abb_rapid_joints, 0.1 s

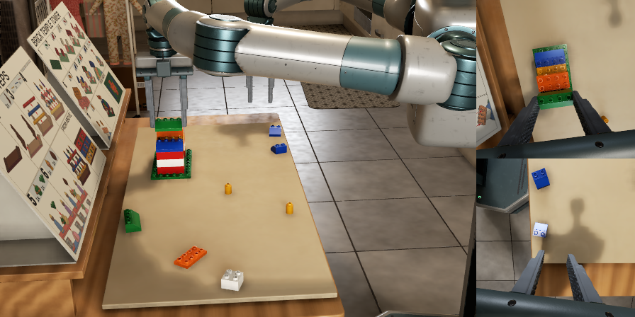R joints 99 59 -98 123 93 -87 -30, 502 -307 105, 1 1 -100, 100 6 1, 43. L joints 98 9 -95 71 -82 89 -17, 685 -8 142, 0 1 -100, -98 -19 0, 62. Torso joints 634. Base. Camera 289 1445 711, 14 -90 -41, -99 -15 -2
T_ROB_R: MoveAbsJ [98.5,59.4,-97.9,122.9,92.9,-86.6,-30.5], vmax, fine, tool0;
T_ROB_R: g_MoveTo 43.3;
T_ROB_L: MoveAbsJ [97.8,9.0,-94.9,71.4,-81.6,89.2,-17.2], vmax, fine, tool0;
T_ROB_L: g_MoveTo 62.3;
Set_torso [633.7];
Set_base [0.0,0.0,0.0];

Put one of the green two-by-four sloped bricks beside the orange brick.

T_ROB_R: MoveAbsJ [97.7,68.7,-98.7,127.0,91.4,-86.7,-34.0], vmax, fine, tool0;
T_ROB_L: MoveAbsJ [97.9,8.9,-94.9,71.1,-81.6,89.3,-17.3], vmax, fine, tool0;
T_ROB_L: g_MoveTo 47.3;
